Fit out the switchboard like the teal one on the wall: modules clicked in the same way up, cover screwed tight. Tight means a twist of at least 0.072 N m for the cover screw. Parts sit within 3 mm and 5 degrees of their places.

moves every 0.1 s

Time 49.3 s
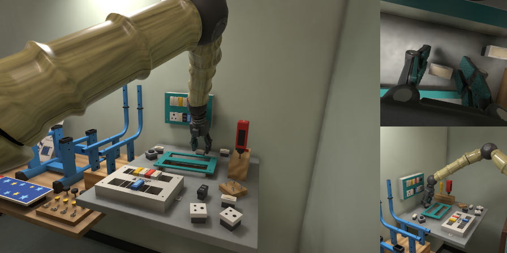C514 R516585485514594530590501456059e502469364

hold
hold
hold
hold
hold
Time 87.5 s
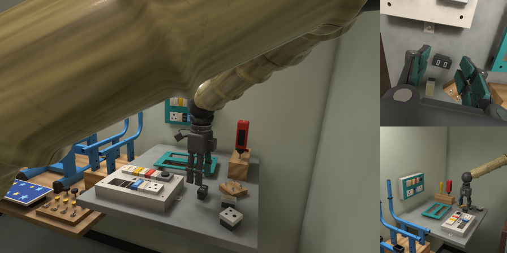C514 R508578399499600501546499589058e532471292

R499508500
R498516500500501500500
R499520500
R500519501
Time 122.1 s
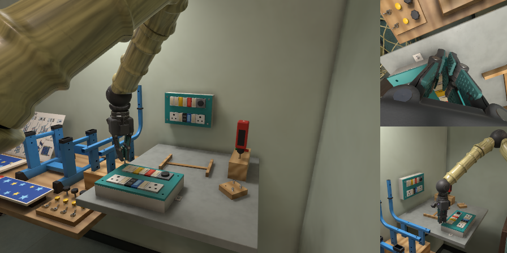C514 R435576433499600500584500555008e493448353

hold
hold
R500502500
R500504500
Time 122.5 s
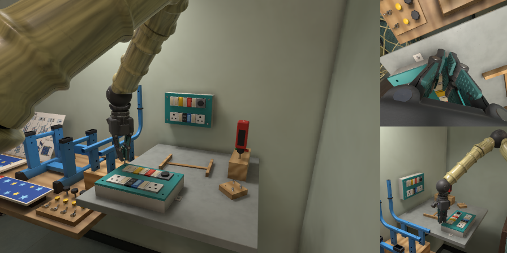C514 R435576433499600501584500555008e493449353

R500505500
R500505501
R500505500
R500506500
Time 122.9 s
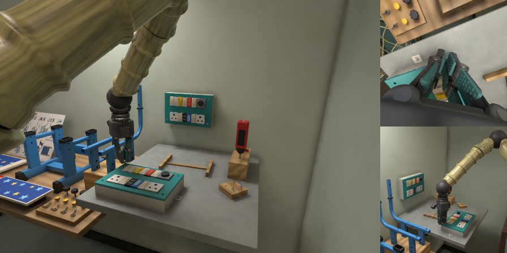C514 R435578433499600500584501555008e493449354

R500506500
R500505500
R500503500
hold
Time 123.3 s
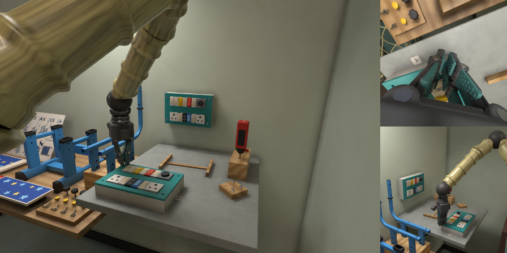C514 R435580433499600500584501555008e492450356

hold
R500500500500500500510
hold
hold
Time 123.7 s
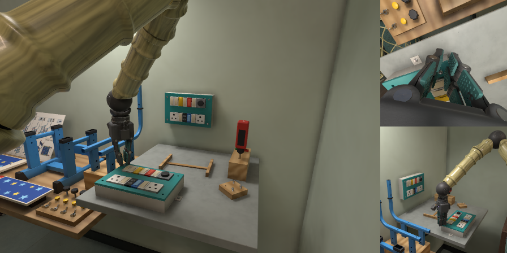C514 R435580433499600500584501555019e492450356

hold
R503495500500501500500
R510483499500502500500
R524479496500505500503e514494476
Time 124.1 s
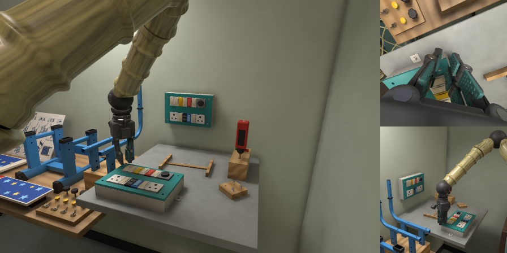C514 R437578433499600500584501553018e493449353

R544487492500509500500e523499470
R559498490500513500500e527504467
R564501490500514500500e527506466
R564500489500514500500e525506466
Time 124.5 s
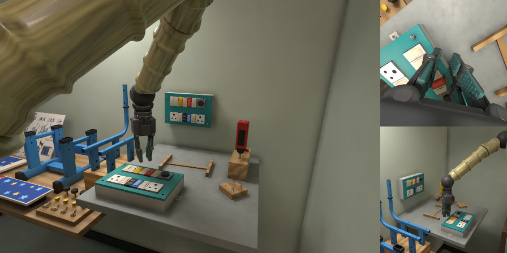C514 R460575430499600501592501538021e504450339

R563499488500514499500e522506468
R564500489500514499500e520507470
R564500490500514499500e519509472
R564500490499514499500e517509473
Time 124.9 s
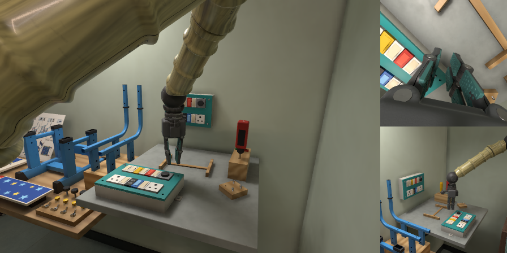C514 R488574425499600501598501518021e514453325

R564500489499513499500e515510476
R564500490500514499500e514510477
R564500490500514499500e513510479
R564501490500514500500e512511483
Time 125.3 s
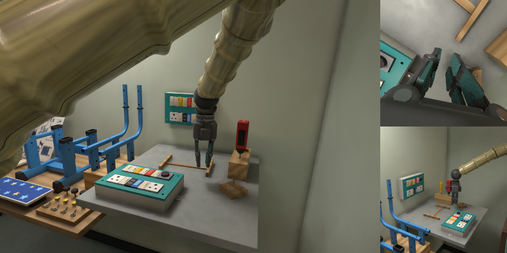C514 R516575420499600501600501498021e521458315

R562504490500513499500e512512487
R554509491500512499500e511513492
R539515494500509499500e508513499
R522516497500505499500
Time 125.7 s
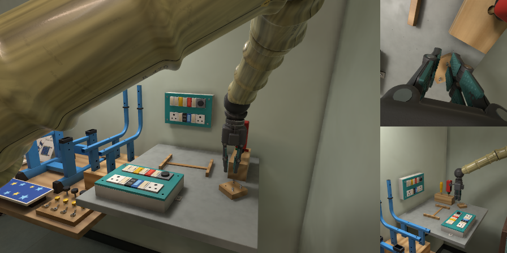C514 R539578416499600501598501481021e526464310

R508508499
R500501500
hold
hold
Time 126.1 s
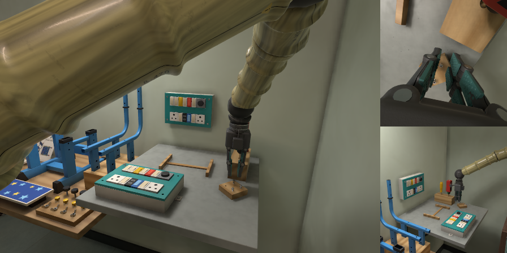C514 R541581416500600501598501479021e526465311

R499511501
R499520500
R499516500
R500506501
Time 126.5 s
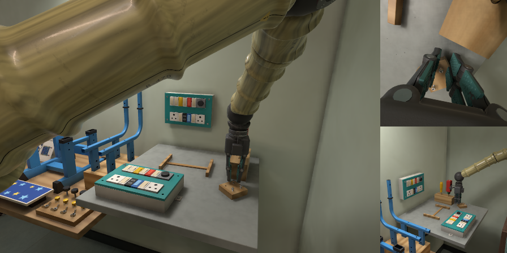C514 R541586416500600501598501479021e527467313

R499500500
hold
R499499500500500500486
R500500500
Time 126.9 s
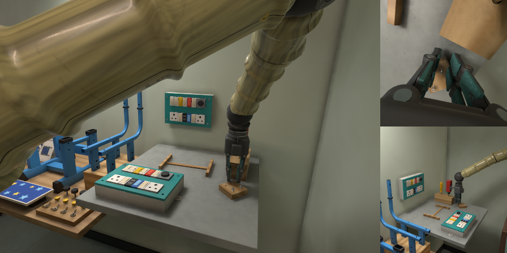C514 R541587416500600501598501479019e527467313

hold
hold
hold
R499500500500500500497
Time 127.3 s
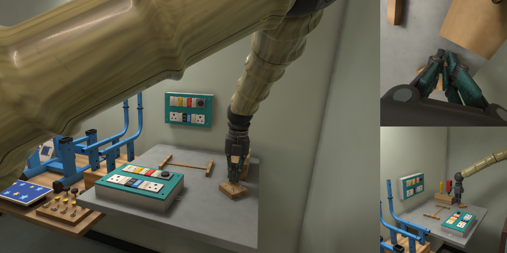C514 R541587416500600501598501479008e527467313

hold
hold
R499487500e499496495
R497473500500502500500e496489491
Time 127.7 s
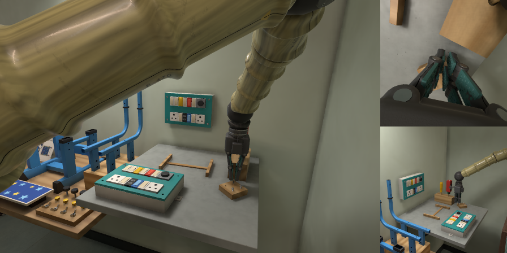C514 R541583416500600501598501479008e527467313

R484465499500510499500e489479492
R468467498499520499500
R454479496499528500500
R447492496500533500500
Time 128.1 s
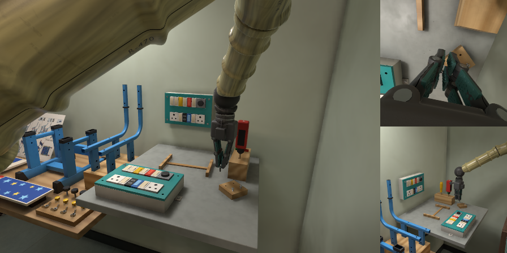C514 R526572415500600501586500449008e520455311

R445499495500536500500e470467514
R444499495500537501500e468468517
R445500495500536501500e464468519
R449500496500533501500e462470521
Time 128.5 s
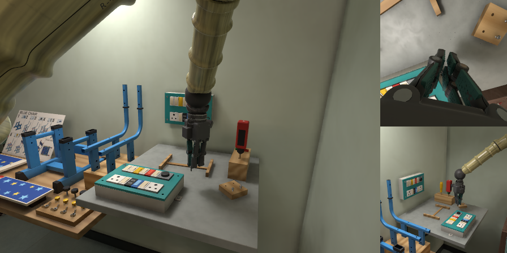C514 R506572413500600501553501415008e505440318

R463506497500524501500e472482519
R479511498500514501500e485493516
R492510499e496500509
Re501501503
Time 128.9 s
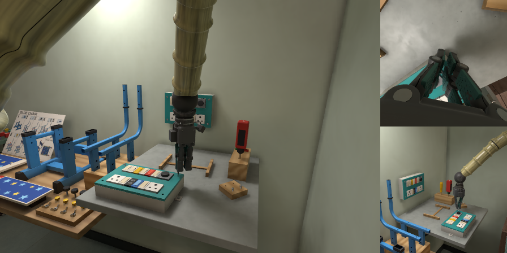C514 R495576412500600501531501405008e496435325

R499500500500500500500
hold
hold
hold
